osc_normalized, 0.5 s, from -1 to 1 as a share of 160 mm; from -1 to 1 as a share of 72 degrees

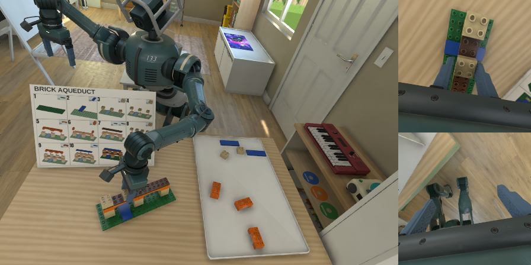R 359 -211 1073, 0 0 -100, 0 -100 0, 110. L 627 322 889, 16 -11 -98, -55 -83 1, 37. Base. Camera 923 599 1526, -72 -22 -66, -42 89 17

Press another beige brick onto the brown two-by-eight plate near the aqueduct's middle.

[0.000, 0.000, 0.000, 0.000, 0.000, 0.000, -1.00, -0.007, 0.000, 0.125, 0.000, 0.000, 0.000, 0.23, 0.000, 0.000, 0.000]
